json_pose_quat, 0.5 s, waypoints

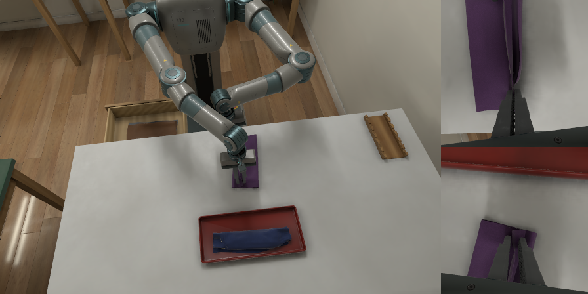R 796 120 878, 17 6 -98, -5 -100 -7, 16. L 605 129 885, 9 21 -97, -4 -98 -21, 3. Base. Camera 1255 46 1934, -51 1 -86, 11 99 -6
{"right": {"position": [0.796, 0.120, 0.878], "rotation": [0.032, -0.995, 0.027, -0.086], "gripper": 0.016}, "left": {"position": [0.605, 0.129, 0.885], "rotation": [0.105, -0.993, 0.025, -0.041], "gripper": 0.003}, "base": [0.000, 0.000, 0.000]}

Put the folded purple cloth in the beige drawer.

{"right": {"position": [0.795, 0.111, 0.877], "rotation": [0.033, -0.996, 0.027, -0.085], "gripper": 0.033}, "left": {"position": [0.604, 0.130, 0.882], "rotation": [0.105, -0.993, 0.025, -0.040], "gripper": 0.000}}
